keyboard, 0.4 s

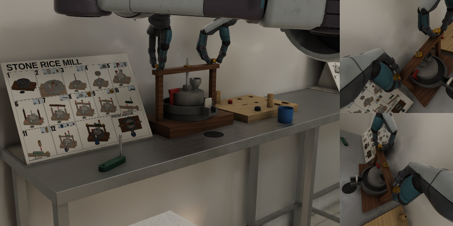R 162 182 1545, 0 100 0, -100 0 6, 20, tips 21 38 153, 34 79 154, 9 79 154. L -34 179 1388, -2 100 -1, 30 0 -95, 20, tips 22 -38 153, 34 -79 154, 8 -77 154. Base. Camera 419, 0 25 97, 100 0 0

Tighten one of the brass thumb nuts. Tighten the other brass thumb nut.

R> a1 f1 e30 x15 L> a1 e30 x15 thumb -1 1 0
